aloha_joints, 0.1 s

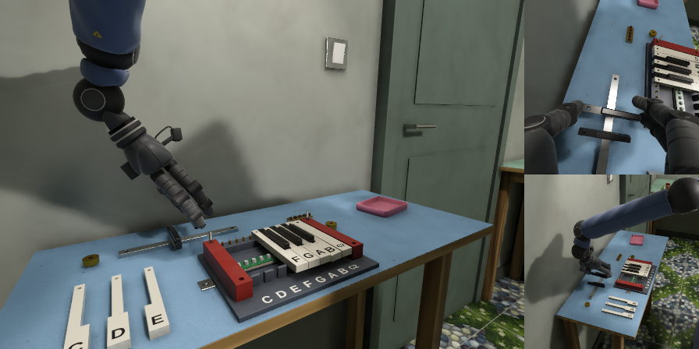R joints 102 13 118 78 56 50 66, 568 -799 866, -54 -4 -84, -27 96 13, 86, tips 0 -58 177, 15 43 178, -15 58 178. Torso joints 665. Base. Camera 608 -241 1047, -33 -92 -20, -94 34 -1
[1.780, 0.231, 2.062, 1.366, 0.971, 0.866, 1.151, 0.56, 0.000, -0.058, 0.177, 0.015, 0.043, 0.178, -0.015, 0.058, 0.178, 0.665, 0.000, 0.000, 0.000]

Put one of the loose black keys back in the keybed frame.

[1.805, 0.217, 2.044, 1.389, 0.982, 0.888, 1.152, 0.47, 0.000, -0.049, 0.177, 0.015, 0.043, 0.178, -0.015, 0.047, 0.178, 0.665, 0.000, 0.000, 0.000]
